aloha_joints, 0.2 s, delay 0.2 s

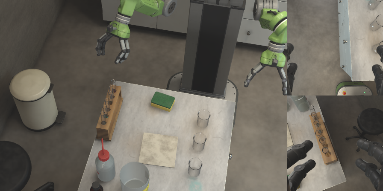R joints 26 -16 57 96 145 119 -135, 532 -389 267, 62 -20 -76, -32 -95 -1, 69, tips 18 -43 147, 18 43 147, -18 43 146, -18 -43 146. L joints 9 -27 83 74 49 -122 123, 550 244 266, 52 -3 -85, -5 -100 0, 126, tips 18 74 147, 18 -74 147, -18 -74 147, -18 74 147. Torso joints 842. Camera 1717 15 1673, -58 -13 -80, -22 98 0
[0.158, -0.470, 1.449, 1.285, 0.848, -2.135, 2.151, 1.00, 0.018, 0.074, 0.147, 0.018, -0.074, 0.147, -0.018, -0.074, 0.147, -0.018, 0.074, 0.147, 0.448, -0.275, 0.987, 1.671, 2.532, 2.071, -2.350, 0.55, 0.018, -0.043, 0.147, 0.018, 0.043, 0.147, -0.018, 0.043, 0.146, -0.018, -0.043, 0.146, 0.842]

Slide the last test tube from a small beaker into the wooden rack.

done
